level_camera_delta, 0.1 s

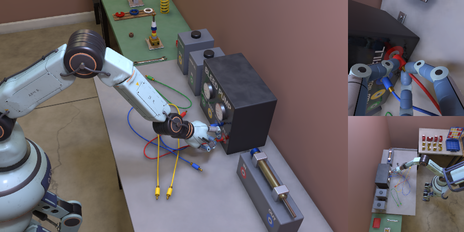R 160 1021 921, 67 67 33, -68 73 -9, 6, tips 0 -21 146, 7 3 144, -3 3 143. Base. Camera 1931, 1 70 72, 100 -1 0

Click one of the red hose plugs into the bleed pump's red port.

R508500503500500500494t500500500i494498497m504498498 B500500500
